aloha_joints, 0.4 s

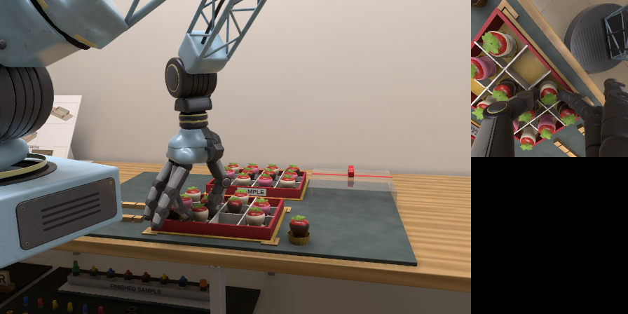R joints 62 53 72 141 -78 52 -85, 464 -22 61, 1 -2 -100, -90 43 -2, 34, tips 0 -30 176, 30 107 171, 0 27 178, -30 103 172. Torso joints 548. Camera -206 -567 353, 81 54 -21, 55 -83 -2
[1.085, 0.921, 1.252, 2.467, -1.359, 0.906, -1.490, 0.22, 0.000, -0.030, 0.176, 0.030, 0.107, 0.171, 0.000, 0.027, 0.178, -0.030, 0.103, 0.172, 0.548]

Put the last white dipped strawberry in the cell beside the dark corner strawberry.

[1.099, 0.907, 1.276, 2.467, -1.330, 0.910, -1.509, 0.34, 0.000, -0.041, 0.176, 0.030, 0.116, 0.164, 0.000, 0.036, 0.178, -0.030, 0.113, 0.166, 0.548]
